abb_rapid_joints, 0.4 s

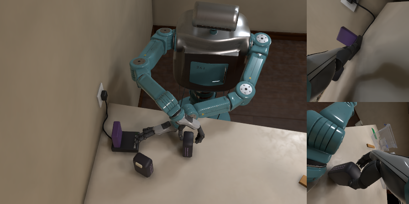R joints 115 22 -84 58 115 -70 -59, 648 -77 1065, 30 0 -95, 0 100 0, 49, tips 15 13 124, 21 77 126, 4 77 126. L joints 92 -11 -84 56 61 -31 5, 609 -234 930, 35 -27 -90, -33 86 -39, 31, tips 56 -104 75, 27 -145 94, 4 -154 102. Torso joints 216. Camera 1391 -99 2321, -59 -10 -80, -12 99 -3
T_ROB_R: MoveAbsJ [114.7,21.5,-83.9,58.4,114.8,-70.3,-58.5], vmax, fine, tool0;
T_ROB_R: g_MoveTo 49.1;
T_ROB_R: Set_thumb [15.3,12.9,124.5];
T_ROB_R: Set_index [21.1,76.7,125.7];
T_ROB_R: Set_middle [4.2,77.2,125.7];
T_ROB_L: MoveAbsJ [92.4,-10.6,-84.1,56.2,61.4,-31.3,4.8], vmax, fine, tool0;
T_ROB_L: g_MoveTo 30.8;
T_ROB_L: Set_thumb [56.0,-103.8,74.5];
T_ROB_L: Set_index [27.0,-145.3,94.4];
T_ROB_L: Set_middle [4.3,-153.7,101.9];
Set_torso [215.9];

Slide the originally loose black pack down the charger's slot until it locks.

T_ROB_R: MoveAbsJ [114.7,21.3,-83.9,57.7,114.9,-70.6,-59.0], vmax, fine, tool0;
T_ROB_R: g_MoveTo 26.2;
T_ROB_R: Set_thumb [19.3,59.2,108.6];
T_ROB_R: Set_index [20.2,47.5,116.5];
T_ROB_R: Set_middle [4.2,60.9,120.4];
T_ROB_L: MoveAbsJ [92.8,-13.0,-85.8,52.3,65.0,-34.9,0.3], vmax, fine, tool0;
T_ROB_L: g_MoveTo 15.4;
T_ROB_L: Set_thumb [56.0,-103.8,74.6];
T_ROB_L: Set_index [34.6,-113.0,118.2];
T_ROB_L: Set_middle [4.3,-147.7,107.9];
Set_torso [215.0];
